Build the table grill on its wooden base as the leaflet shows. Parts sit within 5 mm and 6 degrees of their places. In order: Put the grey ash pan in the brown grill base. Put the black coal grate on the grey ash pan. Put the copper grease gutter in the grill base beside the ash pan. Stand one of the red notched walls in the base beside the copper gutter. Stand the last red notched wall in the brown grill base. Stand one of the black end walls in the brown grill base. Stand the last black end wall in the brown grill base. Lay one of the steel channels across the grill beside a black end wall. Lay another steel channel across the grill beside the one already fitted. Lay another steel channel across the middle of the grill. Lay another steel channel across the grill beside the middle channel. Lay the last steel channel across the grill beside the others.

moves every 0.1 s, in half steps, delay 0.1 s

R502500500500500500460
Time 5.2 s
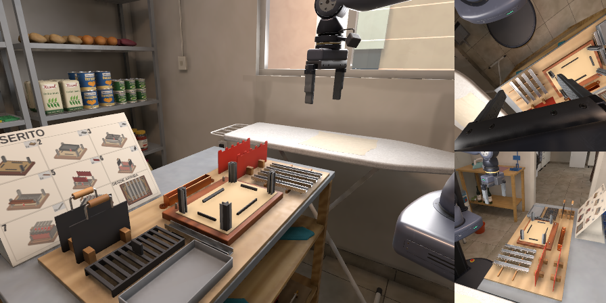C518 R563525438500600500420500441110e629446389

R492506489500494500460
R477518474500484500460
R462532454500472500500
R449540442500462500500
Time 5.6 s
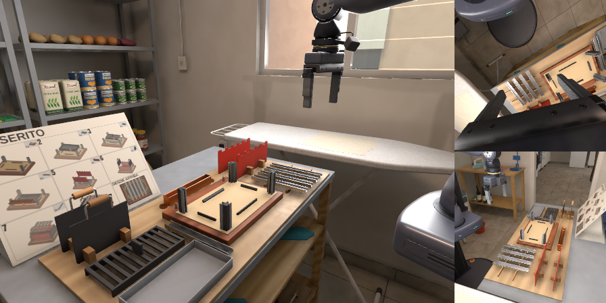C518 R558529432501600500427500431110e627446390

R444546433500458500500
R441548431498458502460
R442546433498460502460
R442546433498458502460
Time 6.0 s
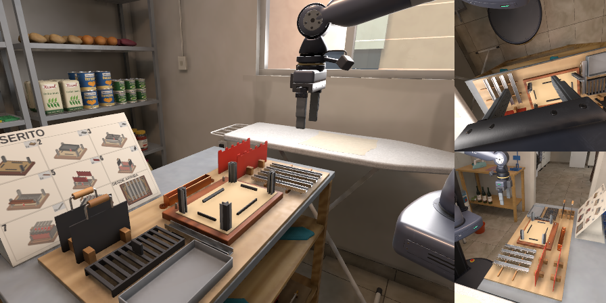C518 R545540417501600500452500412078e618448391

R441546431500456502460
R441546431500458500460
R441546431498458500466
R442544433498458502500
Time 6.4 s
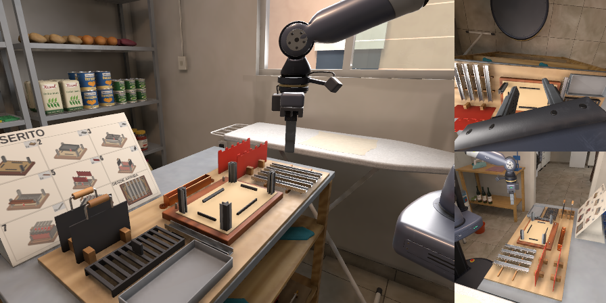C518 R532550402501600500483500401042e605451389

R442546433500458502500
R442546433500458500500
R442546433498458500500
R441546431498458502500
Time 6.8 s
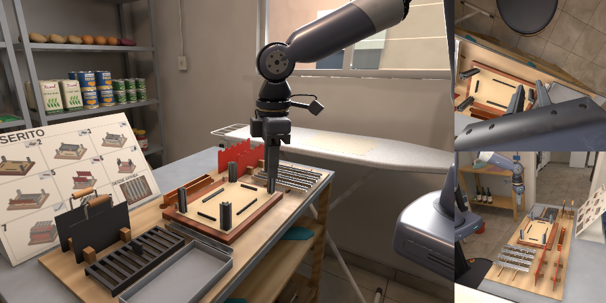C518 R519561386501600500516500401026e591458385

R444544433498460502500
R443546431500458502500
R441548431500456500500
R442546433498458500500
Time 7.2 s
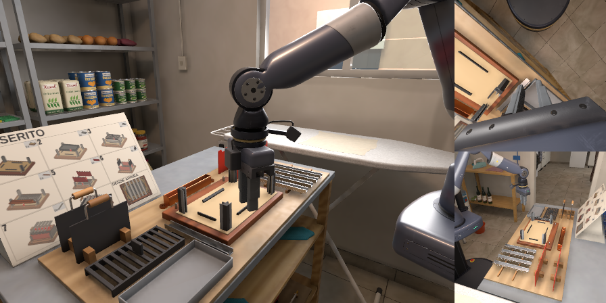C518 R506571371500600501546500411026e577468378

R444544433498458502500
R444544433500454502500
R446542436500454502500
R449540442498458500500
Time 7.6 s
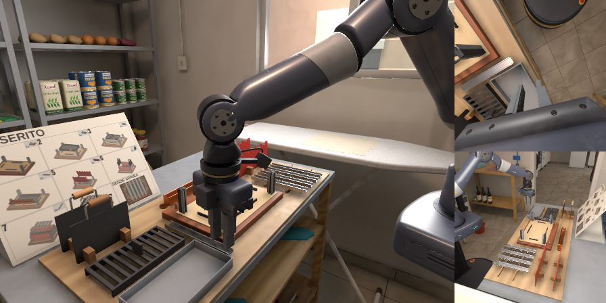C518 R493582356500600500573500432026e566481370

R462530454498472500500
R474520470500488502500
R487508486
R497502494
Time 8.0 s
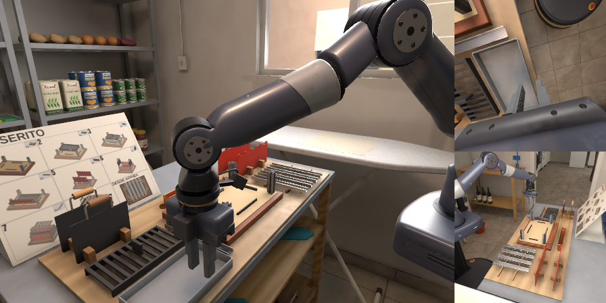C518 R486587349500600500582500442026e560490366

hold
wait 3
R502498502
R505496503
hold
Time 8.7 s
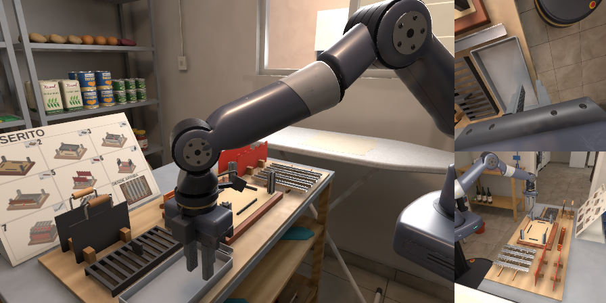C518 R486587349500600500582500442026e561489366

hold
R502502500
R502510502500500498500
R502524502
